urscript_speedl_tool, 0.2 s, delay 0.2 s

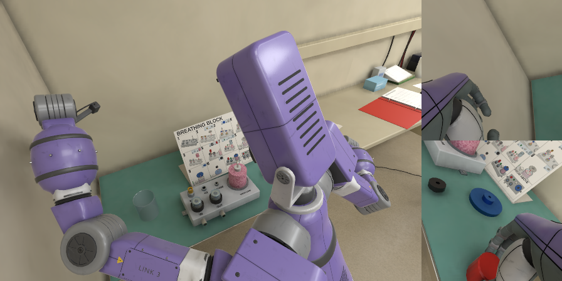R 454 871 832, 0 100 0, -87 0 49, 35, tips 15 21 124, 24 71 125, 6 71 125, -10 40 63. L -426 425 510, 0 100 1, 82 0 -57, 12, tips 17 -28 106, 17 -66 108, 6 -43 74, -10 -41 66. Base. Camera 910, -4 61 79, 100 7 0

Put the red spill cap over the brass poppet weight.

speedl(in_tool([0.145, 0.073, -0.107, 0.00, -0.01, -0.39]), a=5) # right
rq_move(201) # right
set_thumb([0.000, 0.000, 0.000]) # right
set_index([0.000, 0.000, 0.000]) # right
set_middle([0.000, 0.000, -0.005]) # right
set_ring([0.000, 0.000, 0.000]) # right
speedl(in_tool([0.000, 0.000, 0.000, 0.00, 0.00, 0.00]), a=5) # left
rq_move(222) # left
set_thumb([0.000, 0.000, 0.000]) # left
set_index([0.000, 0.000, 0.000]) # left
set_middle([0.000, 0.000, 0.000]) # left
set_ring([0.000, 0.000, 0.000]) # left
set_base([0.000, 0.000, 0.00])
